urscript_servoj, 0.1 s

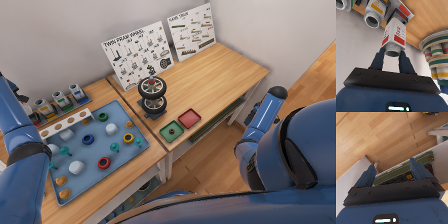R joints 56 27 78 0 -105 -56, 367 -642 772, 0 0 -100, 0 100 0, 94. L joints 19 51 66 -15 -86 24, 741 501 990, 40 41 -82, -72 70 0, 41. Torso joints 594. Base. Head -19 55. Camera 99 -24 1509, 54 -19 -82, -33 -94 0
servoj([0.9791, 0.4700, 1.3569, 0.0001, -1.8273, -0.9790]) # right
rq_move(0) # right
servoj([0.3278, 0.8942, 1.1586, -0.2610, -1.5019, 0.4141]) # left
rq_move(144) # left
set_torso([0.594])
set_base([0.000, 0.000, 0.0000])
set_head([-0.3387, 0.9586])

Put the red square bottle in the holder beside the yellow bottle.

servoj([0.9794, 0.4705, 1.3559, 0.0000, -1.8269, -0.9793]) # right
servoj([0.3590, 0.9377, 0.9801, -0.2471, -1.3566, 0.4170]) # left
rq_move(169) # left
set_base([0.000, 0.000, -0.0003])
